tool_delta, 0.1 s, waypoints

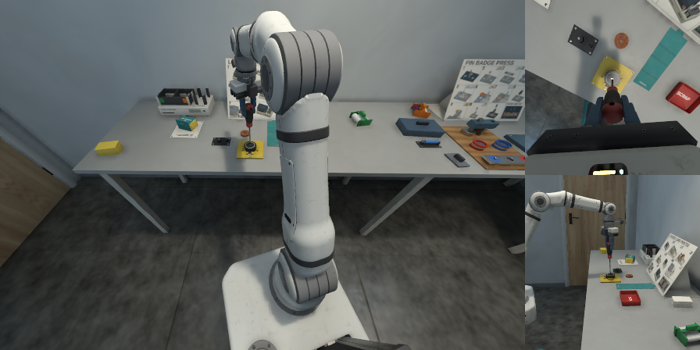R -55 363 634, -1 100 2, 82 -1 57, 31. Base. Camera 567, 0 76 65, 100 0 0

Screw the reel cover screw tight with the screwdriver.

R501501499500499499469 B500500500
